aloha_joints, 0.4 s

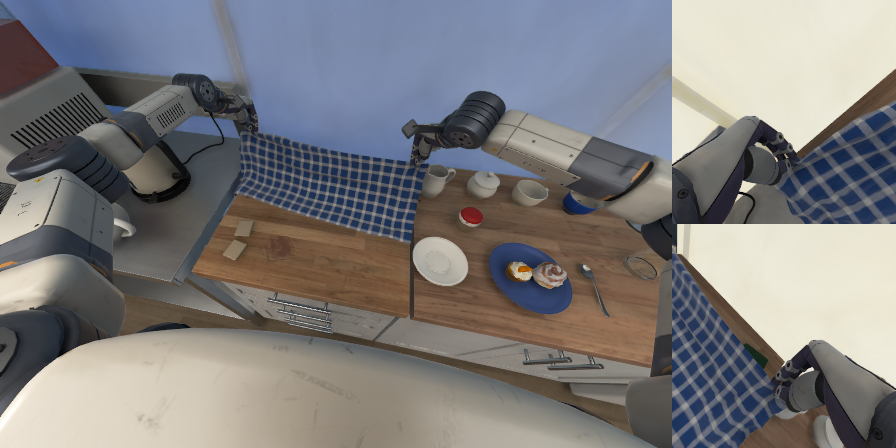R joints 84 39 -86 99 -128 63 -126, 641 -120 182, 9 1 -100, 97 22 9, 0, tips 16 37 124, 24 47 125, 6 47 125, -11 43 56, -22 41 51. L joints 77 48 -77 55 85 -41 -5, 757 414 147, 16 -3 -99, -97 16 -16, 0, tips 15 -41 124, 26 -50 125, 6 -51 125, -10 -43 56, -22 -42 51. Torso joints 760. Base. Camera 120 13 590, 56 10 -83, 17 -98 0
[1.343, 0.835, -1.346, 0.952, 1.481, -0.721, -0.092, 0.00, 0.015, -0.041, 0.124, 0.026, -0.050, 0.125, 0.006, -0.051, 0.125, -0.010, -0.043, 0.056, -0.022, -0.042, 0.051, 1.472, 0.685, -1.506, 1.721, -2.225, 1.106, -2.197, 0.00, 0.016, 0.037, 0.124, 0.024, 0.047, 0.125, 0.006, 0.047, 0.125, -0.011, 0.043, 0.056, -0.022, 0.041, 0.051, 0.760, 0.000, 0.000, 0.000]

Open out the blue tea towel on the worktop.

[1.343, 0.836, -1.346, 0.953, 1.481, -0.721, -0.092, 0.00, 0.019, -0.071, 0.108, 0.020, -0.038, 0.118, 0.005, -0.037, 0.116, -0.010, -0.043, 0.056, -0.021, -0.042, 0.051, 1.472, 0.686, -1.506, 1.722, -2.225, 1.106, -2.197, 0.00, 0.019, 0.070, 0.108, 0.018, 0.033, 0.118, 0.004, 0.033, 0.117, -0.010, 0.043, 0.056, -0.022, 0.041, 0.051, 0.760, 0.000, 0.000, 0.000]
